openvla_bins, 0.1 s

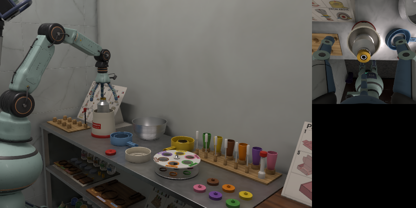R -317 -39 1812, -1 98 20, 25 20 -95, 142, tips 0 -83 147, 71 41 147, -70 41 147. Base. Camera 567, 1 -98 -20

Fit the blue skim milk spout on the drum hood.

129 120 126 128 109 124 255 128 128 128 128 128 128 128 128 128 128 128 128
